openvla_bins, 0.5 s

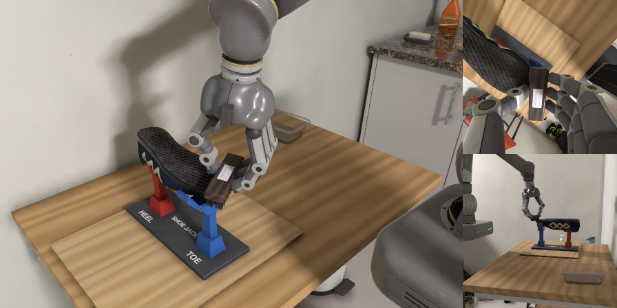R -2 23 703, -8 79 60, 95 24 -18, 28, tips 0 -30 175, 30 22 177, 0 21 178, -30 21 178. Base. Camera 588, -1 -87 -49

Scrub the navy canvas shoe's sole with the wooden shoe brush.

122 122 130 127 127 130 22 128 128 128 128 128 128 128 128 128 128 128 128 128 128 128
